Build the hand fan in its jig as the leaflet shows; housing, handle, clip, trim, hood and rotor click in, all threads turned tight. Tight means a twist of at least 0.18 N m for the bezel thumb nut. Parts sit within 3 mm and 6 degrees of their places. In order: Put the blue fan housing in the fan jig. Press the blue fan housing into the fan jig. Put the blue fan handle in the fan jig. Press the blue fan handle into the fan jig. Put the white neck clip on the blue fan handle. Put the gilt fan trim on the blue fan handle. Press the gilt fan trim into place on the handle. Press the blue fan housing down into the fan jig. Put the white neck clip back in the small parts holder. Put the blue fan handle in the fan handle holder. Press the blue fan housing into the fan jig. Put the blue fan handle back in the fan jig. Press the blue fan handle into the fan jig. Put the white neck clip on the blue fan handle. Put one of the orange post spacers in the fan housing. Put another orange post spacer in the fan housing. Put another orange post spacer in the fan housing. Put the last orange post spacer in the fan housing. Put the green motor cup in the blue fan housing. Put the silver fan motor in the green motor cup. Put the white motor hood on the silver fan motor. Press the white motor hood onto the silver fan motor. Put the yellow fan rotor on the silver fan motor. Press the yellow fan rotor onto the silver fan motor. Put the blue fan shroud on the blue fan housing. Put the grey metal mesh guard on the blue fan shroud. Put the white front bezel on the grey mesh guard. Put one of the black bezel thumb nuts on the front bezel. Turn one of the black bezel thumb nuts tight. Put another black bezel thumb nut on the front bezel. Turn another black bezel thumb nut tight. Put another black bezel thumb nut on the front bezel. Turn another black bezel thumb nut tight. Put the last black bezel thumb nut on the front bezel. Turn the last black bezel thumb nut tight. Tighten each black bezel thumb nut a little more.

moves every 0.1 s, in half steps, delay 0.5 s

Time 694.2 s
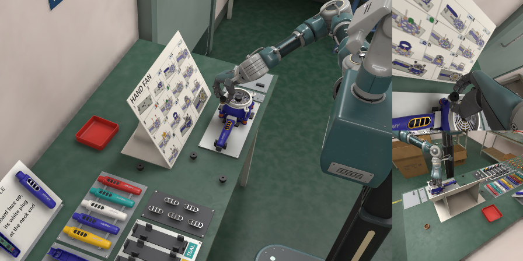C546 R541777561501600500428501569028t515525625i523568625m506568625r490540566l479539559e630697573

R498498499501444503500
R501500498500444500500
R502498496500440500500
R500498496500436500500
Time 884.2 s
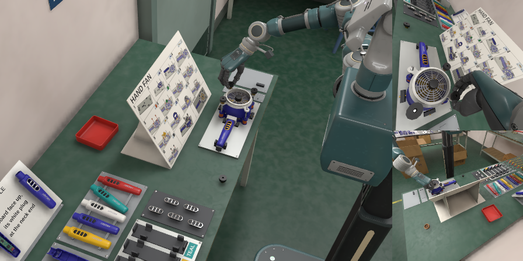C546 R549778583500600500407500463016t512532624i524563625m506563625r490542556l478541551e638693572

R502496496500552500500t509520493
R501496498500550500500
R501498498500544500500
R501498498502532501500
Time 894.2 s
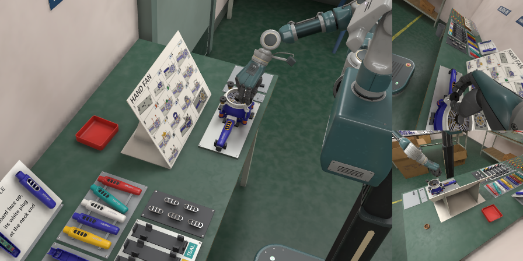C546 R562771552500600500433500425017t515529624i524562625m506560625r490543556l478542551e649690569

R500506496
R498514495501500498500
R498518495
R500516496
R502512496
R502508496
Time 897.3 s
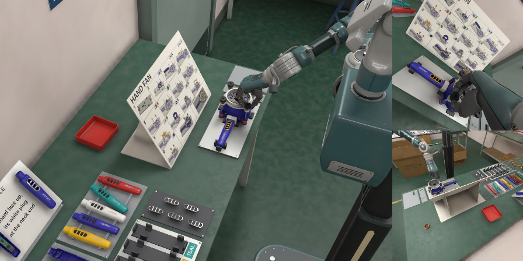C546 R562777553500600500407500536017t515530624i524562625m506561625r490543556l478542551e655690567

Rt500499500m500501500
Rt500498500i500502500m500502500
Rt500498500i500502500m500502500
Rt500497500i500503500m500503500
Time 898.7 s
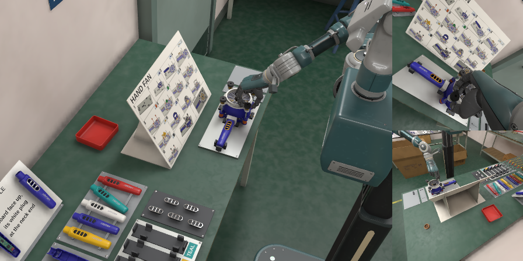C546 R562777552501600500407501536027t514526624i524568626m506568625r490541560l478540554e654690567

R498500499500446500500r500499501
R499500497500446500500l500500501
R500500496500444500500l500499501
R500498496498436499500
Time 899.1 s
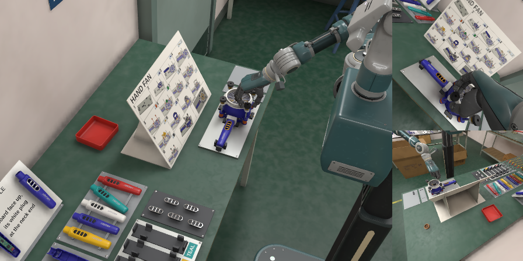C546 R562776552502600500401502510029t515525625i524568626m506568625r490541564l478540558e657689566

R500498494497426501500
R498498495497418501500
R500498496500408500500
R500498496500398500500e419510522
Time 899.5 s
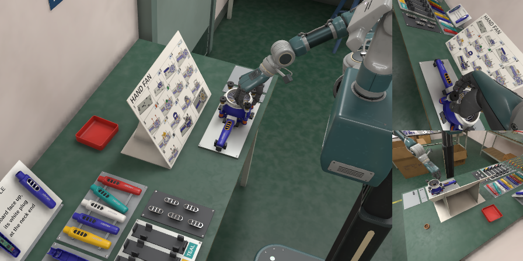C546 R562776553502600501404502472029t515525625i524568626m506568625r490540566l479540559e655689567

R500498496498394499500
R499498497500396500500
R501500498501396498500
R502500496501394498500e410506503
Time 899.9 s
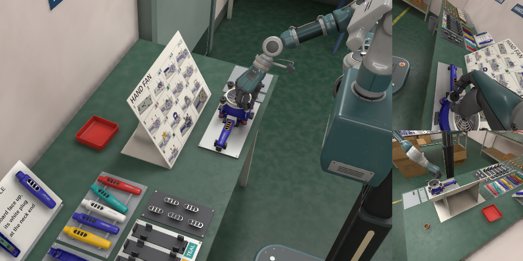C546 R562776553501600500429501429029t515525625i524568626m506568625r490540566l479539559e648690569

R502500496501394498500
R501500498501396498500
R501500498501396498500e433498494
R502500496500398500500
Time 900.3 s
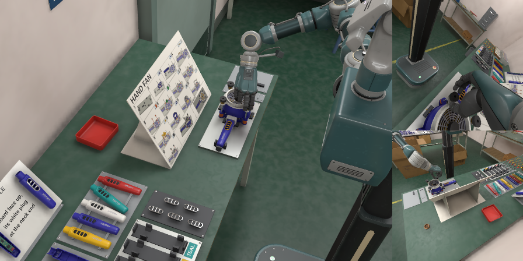C546 R562776552500600500495500400029t515525625i524568626m506568625r490540566l479539559e631693573

R502498496500404500500
R503500497501420498500
R503502499501440498500
R501504498500462500500e482492497
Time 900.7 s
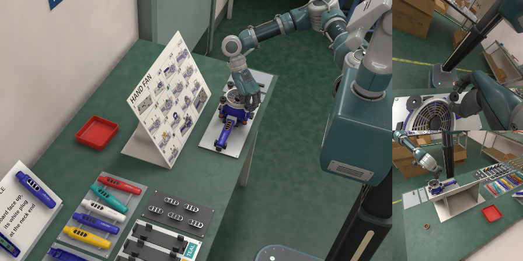C546 R562776552501600500564500423029t515525625i524568626m506568625r490540566l479539559e614694573

R501502498502482501500
R500500496502496501500
R502498496
hold
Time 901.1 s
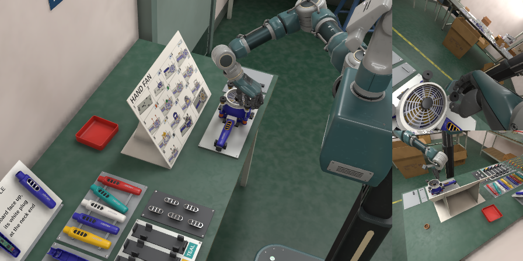C546 R562776552501600500598499480029t515525625i524568626m506568625r490540566l479539559e605693572

Rt500506500i499494500m500495500
Rt500507500i499493500
Rt500507500i500493500m500495500
Rt500501499i500498499m500494499
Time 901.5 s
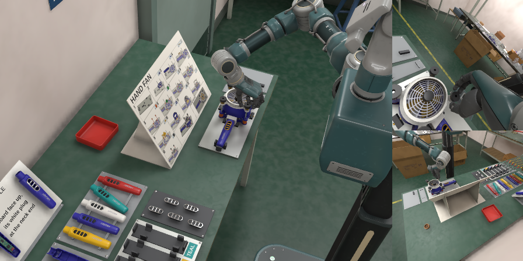C546 R562777552501600500600499498029t515525625i524568626m506568625r490540566l479539559e603692572

Rt500506498i500496499m500497499
Rt501512496i499494498m500496498r500501498l500501498
Rt501514496i499493498m500496498r500500497l501500497
Rt501512497i499494498r500500497l501501497
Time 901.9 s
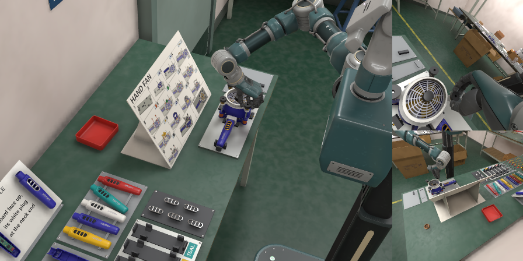C546 R562777552501600500600499497021t515529625i524564626m506565626r490540566l479539559e603692572

R501498498500504500500r500500497l501501498
R501498498500518500500r500500497l501500498
R501498498500538500500r500500497l500500498
R501498498502562501500
R501500498502582501500r500500497l500500498
R501500498501594503500
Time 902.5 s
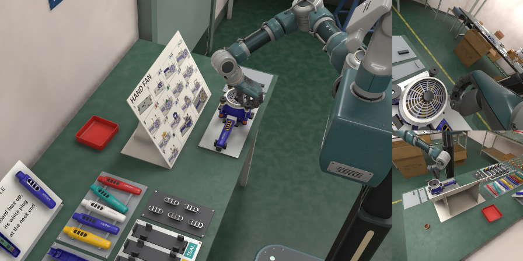C546 R562777552501600500600499497018t516530624i524563626m506563625r490540563l479539557e603692572

R501498498499600502500m500495498r500501498l500501498e553500507
R501498498499604502500
R501500498502604501500t503513497i498493498m500494498r499501499l500501499
R501498498502604501500t503511497r499501499l500501499
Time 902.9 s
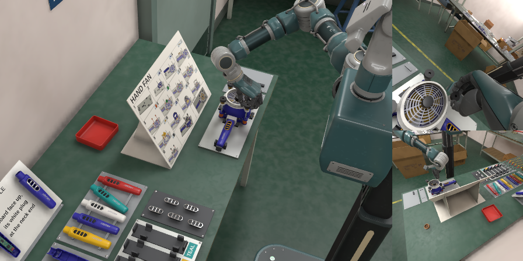C546 R562777552501600501596499472018t515530624i524563626m506564625r490540560l479540554e605693572

R503498499501604503500t503512497
R503500499501604503500t502511497i499494498m499495498r500501499
R503498497501604503500t502513497i499493498m499494498r500501499
R503500497500604500500t502514496i499492498m499494497r500502499
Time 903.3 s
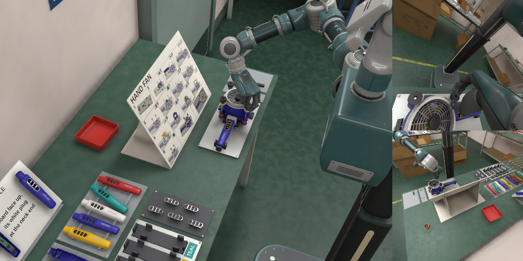C546 R562777552501600500555500416018t515530624i524563626m507564625r491541558l479541552e616694573

R502498496500600500500t502516495m500493497
R502498496502588501500i498491497
R503500497502578501500
R502500496502570501500t503513496i498492497
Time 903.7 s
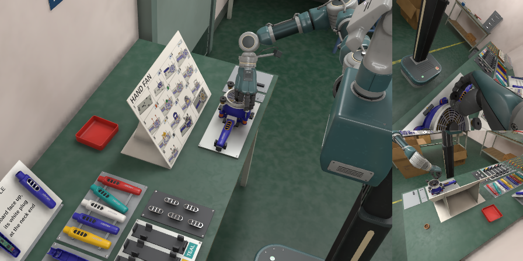C546 R562777553501600501483501401018t516530625i524563626m507564625r490542557l478542551e634693573

R501498498502562501500t503515495i498491497
R501498498502556501500t503513496i499492498m500494498
R502500496500554500500t502511497i499493498m500495498
R502500496500554500500
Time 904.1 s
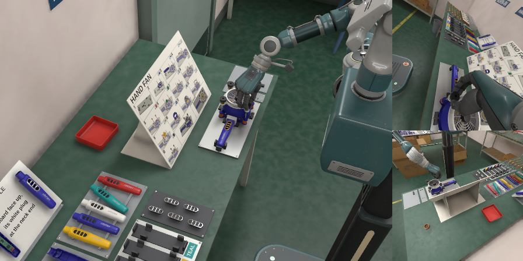C546 R562777553502600500423501436017t515531624i524563626m506563625r490543556l478542551e649690569

R502500496502554501500
R502500496502556501500
R502498496502552501500
R501498498500544500500
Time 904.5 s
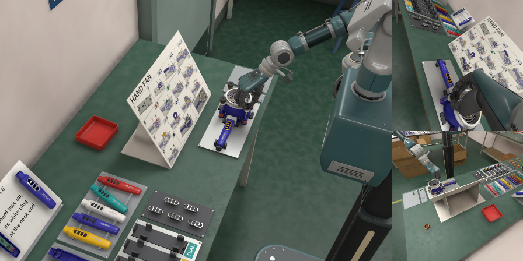C546 R562777553501600501403502476018t516531624i524563625m506563625r490543556l478542551e655688567

R501498498500532500500t503513497i498492498m500493498
R501498498502518501500t502510497i498493498m500494498
hold
Rt502511497
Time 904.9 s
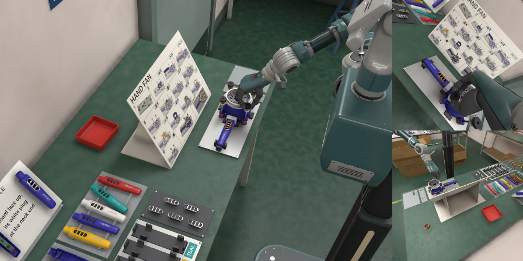C546 R562777552501600500401501514018t515531624i524563626m506564625r490543556l478542551e656688566

Rm500495498e510504496
hold
hold
hold
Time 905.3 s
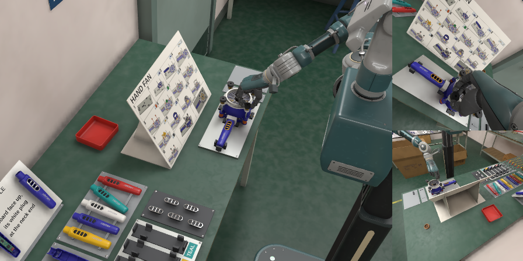C546 R562777552501600500407501537018t516530625i524563626m507563625r490543556l478542551e654689567

Rt501506499i499496499m500497499
Rt500501500i500499500m500499500
Rt500499500i500501500m500501500
Rt500499500i500502500m500502500
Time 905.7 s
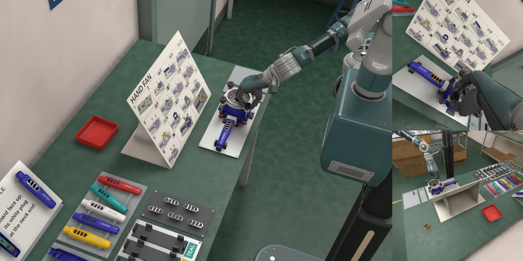C546 R562777552501600501407501537018t516530624i524563626m507563625r490543556l478542551e654690567

Rt500498500i500502500m500502500
Rt500497500i500503500m500503500
Rt500497500i500504500m500503500
hold
Rr500500503l500500503
Ri500500499r500498506l500499504
R502498496500494500500r500496505l501498506
R502496496498480499500r500498505l500499503
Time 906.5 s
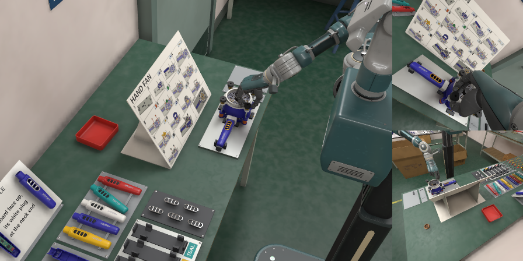C546 R562777553501600501407501537024t516527625i524566626m507566626r490543556l478542551e654689567

R501496498498464499500t499500500r500501503
R500496500500452500500r500501503l500500502
R501498498500446500500r500500502
R501498498500446500500
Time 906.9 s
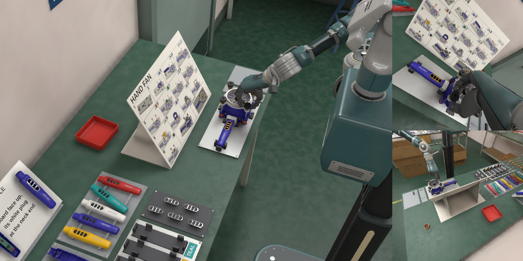C546 R562777553501600501407501537029t516525625i524569626m507568626r490543559l478541553e654689567

R499500497500446500500r500499501
R499500497500446500500l501499501
R499500497500446500500
R500498496500444500500
